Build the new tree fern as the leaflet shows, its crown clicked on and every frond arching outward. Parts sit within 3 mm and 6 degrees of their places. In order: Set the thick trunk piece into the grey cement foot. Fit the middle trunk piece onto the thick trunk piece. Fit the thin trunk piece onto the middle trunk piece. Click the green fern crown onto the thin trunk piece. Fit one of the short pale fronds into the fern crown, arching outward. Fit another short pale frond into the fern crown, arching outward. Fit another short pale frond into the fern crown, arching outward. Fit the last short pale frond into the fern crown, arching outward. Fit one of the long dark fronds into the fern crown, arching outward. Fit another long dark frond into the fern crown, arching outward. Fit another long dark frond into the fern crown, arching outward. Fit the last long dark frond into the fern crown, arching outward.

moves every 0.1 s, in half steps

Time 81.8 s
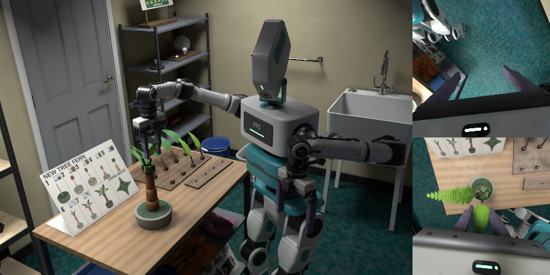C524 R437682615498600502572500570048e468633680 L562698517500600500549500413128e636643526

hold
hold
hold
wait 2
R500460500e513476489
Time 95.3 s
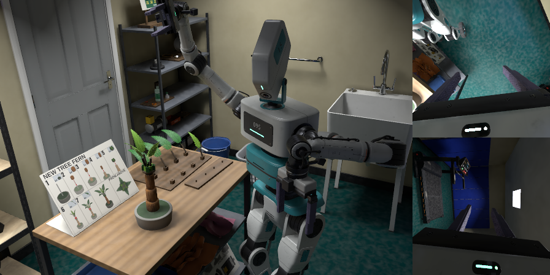C524 R452545599470502405482402504061e483608700 L562698517500600500549500413128e636643526

R562388549465490513500e508494523
R562394555465490513500e508498525
R563400561465492513500
R566404569467492513500
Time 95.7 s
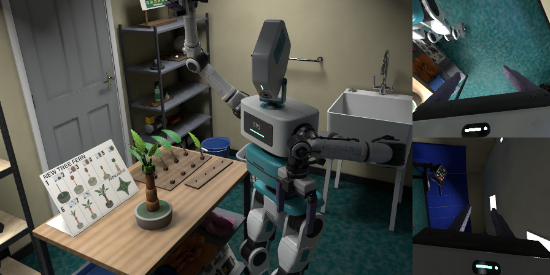C524 R466521611477474406490405529061e485607705 L562698517500600500549500413128e636643526

R566408575467490513500
R566412581465490513500
R567418587465490513500e506502530
R567424593467490513500e508502529
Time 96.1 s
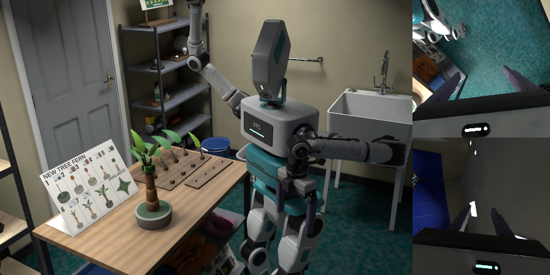C524 R481502629487449415495415552061e486607711 L562698517500600500549500413128e636643526

R568430597467490513500e506504526
R568436599467490513500e504506526
R566442603467490513500
R565450609467488511500
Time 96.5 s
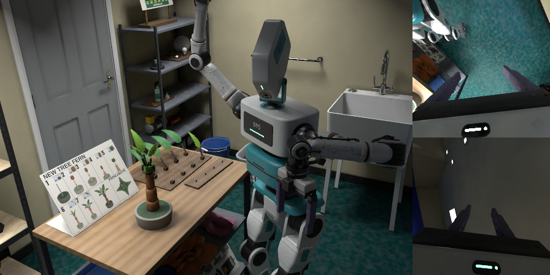C524 R495487652499429430498430571061e488608716 L562698517500600500549500413128e636643526

R563456614467488511500
R563462615469490512500
R561468618469490512500e506508528
R560476622467488513500
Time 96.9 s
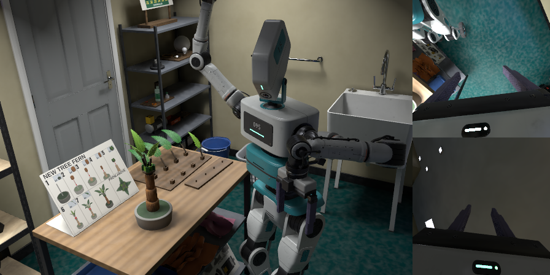C524 R509478677510414449496449586061e488609722 L562698517500600500549500413128e636643526

R558484624467488511500
R554490622469490510500
R556496624469490512500
R552504628469488512500e507518536
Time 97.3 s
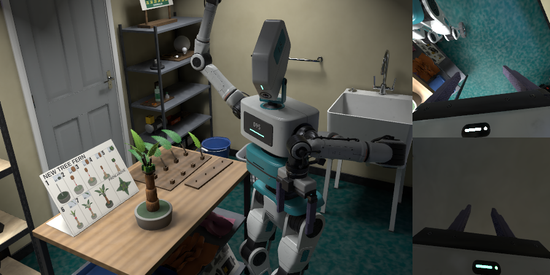C524 R521476705521406473492471595061e489612728 L562698517500600500549500413128e636643526

R548512627469488512500e516520547
R543516615471490510500e529522558
R534518600475492508500e530522556
R530522598477492508500e517520539
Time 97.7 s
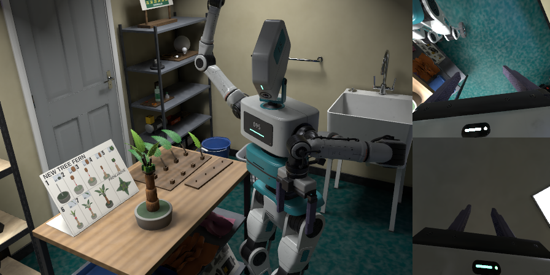C524 R530479731529405496486491599061e494617740 L562698517500600500549500413128e636643526

R532532608475490510500e502522522
R533540620471490512500e491524511
R530548624469490512500e489524511
R529554622469488512500e487524509
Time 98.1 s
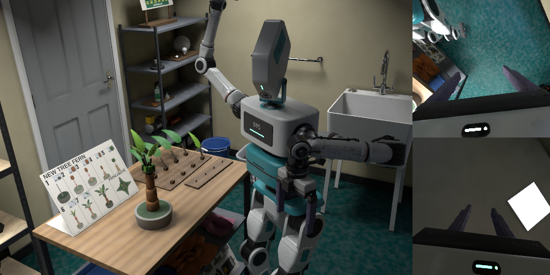C524 R537488757537409518479511597061e494622744 L562698517500600500549500413128e636643525

R525562620469488510500e489524509
R521566617469490510500e493528513
R519572615467490513500e497528516
R517578611467490513500
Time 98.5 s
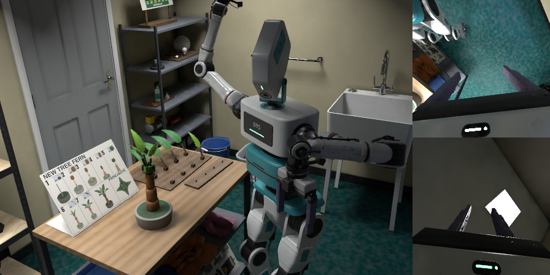C524 R542503783541419543469531590061e492629747 L562698517500600500549500413128e636643525

R512584605469490510500
R508590602469488510500
R502594600467488513500e504536522
R499598594467490513500
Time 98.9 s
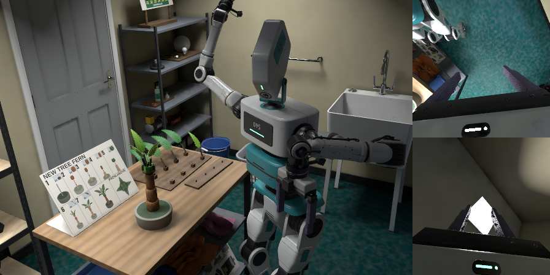C524 R543522806542436564458549577061e492637752 L562698517500600500549500413128e636643526

R497604589469490510500
R496594575473492510500
R497552540484496505500
R499514510494498502500
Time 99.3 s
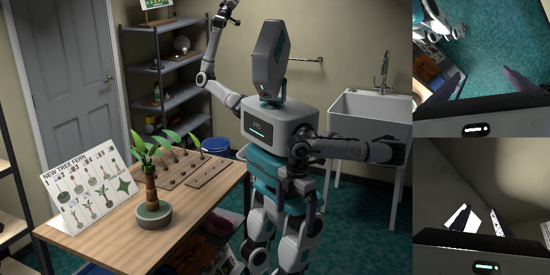C524 R542541821542451576451559565061e493645756 L562698517500600500549500413128e636643526

hold
hold
hold
Re491492491
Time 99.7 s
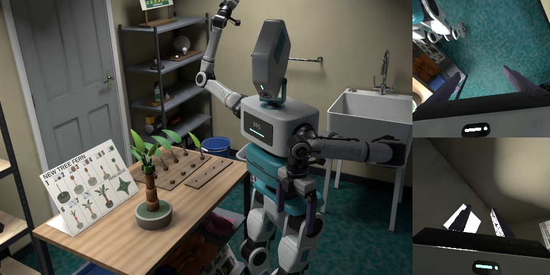C524 R542541821542452577451559564061e493644755 L562698517500600500549500413128e636643525

Re481488481
Re476488478
R500498498e474482472
Re471478466
